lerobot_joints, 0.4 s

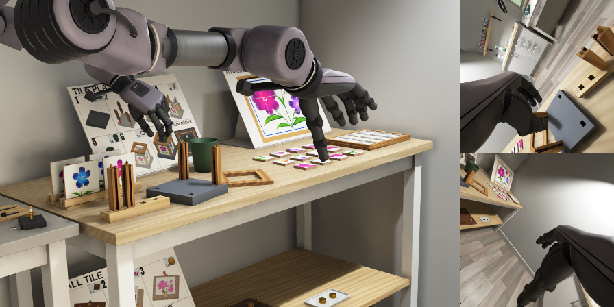R joints -46 17 132 14 -27 -17, 299 -290 273, 39 -7 -92, 86 39 33, 96, tips 15 -12 123, 26 105 124, 5 106 125, -16 106 122, -40 102 103. L joints -19 42 99 78 -48 -100, 378 409 174, 45 10 -89, -20 98 1, 33, tips 15 -23 124, 23 -70 125, 5 -71 125, -11 -40 66, -27 -37 59. Torso joints 788. Base. Camera -529 -1107 494, 59 78 -21, 80 -60 -3
{"right_j1.pos": -45.6, "right_j2.pos": 16.8, "right_j3.pos": 131.8, "right_j4.pos": 13.7, "right_j5.pos": -27.3, "right_j6.pos": -16.7, "right_grip.pos": 100, "right_thumb_x.pos": 15.0, "right_thumb_y.pos": -12.1, "right_thumb_z.pos": 123.1, "right_index_x.pos": 25.9, "right_index_y.pos": 105.5, "right_index_z.pos": 124.4, "right_middle_x.pos": 5.0, "right_middle_y.pos": 106.4, "right_middle_z.pos": 125.3, "right_ring_x.pos": -16.1, "right_ring_y.pos": 106.2, "right_ring_z.pos": 121.7, "right_little_x.pos": -39.7, "right_little_y.pos": 102.1, "right_little_z.pos": 103.2, "left_j1.pos": -18.6, "left_j2.pos": 42.3, "left_j3.pos": 98.7, "left_j4.pos": 78.3, "left_j5.pos": -48.1, "left_j6.pos": -100.3, "left_grip.pos": 34, "left_thumb_x.pos": 14.7, "left_thumb_y.pos": -22.8, "left_thumb_z.pos": 124.3, "left_index_x.pos": 22.5, "left_index_y.pos": -70.0, "left_index_z.pos": 125.2, "left_middle_x.pos": 5.0, "left_middle_y.pos": -70.9, "left_middle_z.pos": 125.4, "left_ring_x.pos": -11.3, "left_ring_y.pos": -39.7, "left_ring_z.pos": 66.0, "left_little_x.pos": -27.0, "left_little_y.pos": -37.4, "left_little_z.pos": 59.2, "t1.pos": 788.4, "forward.pos": 0.0, "left.pos": 0.0, "turn_left.pos": 0.0}

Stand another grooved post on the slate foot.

{"right_j1.pos": -45.5, "right_j2.pos": 16.7, "right_j3.pos": 131.8, "right_j4.pos": 13.6, "right_j5.pos": -27.3, "right_j6.pos": -16.8, "right_grip.pos": 100, "right_thumb_x.pos": 15.0, "right_thumb_y.pos": -12.0, "right_thumb_z.pos": 123.1, "right_index_x.pos": 25.9, "right_index_y.pos": 105.4, "right_index_z.pos": 124.4, "right_middle_x.pos": 5.0, "right_middle_y.pos": 106.3, "right_middle_z.pos": 125.3, "right_ring_x.pos": -16.1, "right_ring_y.pos": 106.2, "right_ring_z.pos": 121.8, "right_little_x.pos": -39.7, "right_little_y.pos": 102.0, "right_little_z.pos": 103.2, "left_j1.pos": -37.6, "left_j2.pos": 43.6, "left_j3.pos": 111.9, "left_j4.pos": 76.5, "left_j5.pos": -37.2, "left_j6.pos": -101.0, "left_grip.pos": 34, "left_thumb_x.pos": 14.8, "left_thumb_y.pos": -22.3, "left_thumb_z.pos": 124.2, "left_index_x.pos": 22.9, "left_index_y.pos": -70.4, "left_index_z.pos": 125.2, "left_middle_x.pos": 5.0, "left_middle_y.pos": -70.6, "left_middle_z.pos": 125.2, "left_ring_x.pos": -11.3, "left_ring_y.pos": -39.7, "left_ring_z.pos": 66.1, "left_little_x.pos": -27.2, "left_little_y.pos": -37.3, "left_little_z.pos": 59.3, "t1.pos": 788.4, "forward.pos": 0.0, "left.pos": 0.0, "turn_left.pos": 0.0}
